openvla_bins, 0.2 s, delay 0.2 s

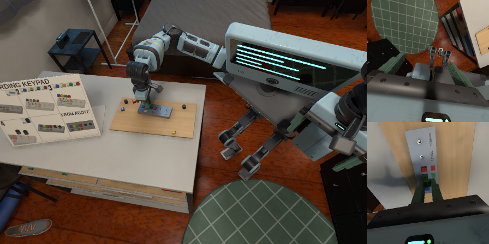R -175 -90 894, 3 54 84, -13 83 -54, 17. L 303 54 417, 4 54 84, -56 -68 47, 110. Base. Camera 766, -4 -54 -84

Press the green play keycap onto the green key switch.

129 130 131 128 128 129 0 128 128 128 128 128 128 255 128 128 128
